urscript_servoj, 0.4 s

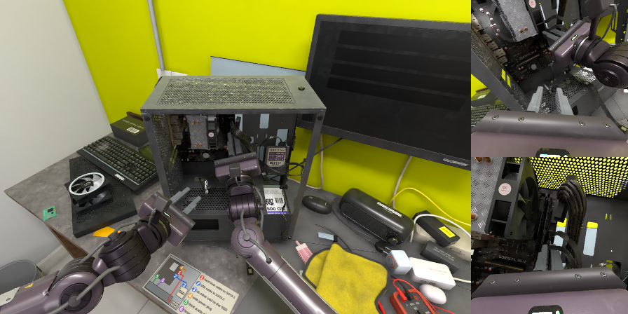R joints 25 1 -43 82 36 5 -7, 687 7 326, 91 12 39, 2 -96 26, 5. L joints 29 64 -61 129 14 -35 32, 539 114 243, 89 -38 -25, -46 -79 -41, 26. Torso joints 708. Base. Head 0 38. Camera 141 2 680, 79 0 -61, 0 -100 0
servoj([0.4434, 0.0226, -0.7523, 1.4350, 0.6307, 0.0814, -0.1299]) # right
rq_move(243) # right
servoj([0.5148, 1.1195, -1.0681, 2.2498, 0.2516, -0.6049, 0.5572]) # left
rq_move(195) # left
set_torso([0.708])
set_base([0.000, 0.000, 0.0000])
set_head([-0.0009, 0.6585])

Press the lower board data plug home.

servoj([0.4615, 0.0121, -0.7427, 1.4002, 0.6187, 0.0827, -0.1176]) # right
rq_move(255) # right
servoj([0.5171, 1.1166, -1.0672, 2.2433, 0.2457, -0.6025, 0.5621]) # left
